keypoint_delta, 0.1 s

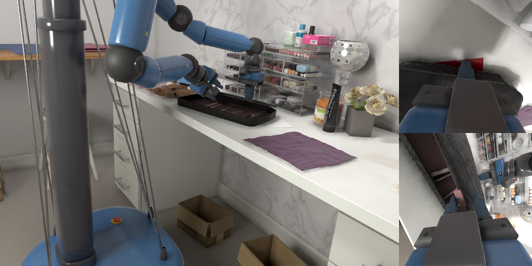R 75 282 1310, 48 51 71, 48 -83 27, 40. L 229 348 1469, 1 100 0, 74 0 -67, 0. Base. Camera 1126, 2 32 95, 100 -6 0

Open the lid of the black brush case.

R498490510507510487506502497 L500500500502499496496499502 B500500500
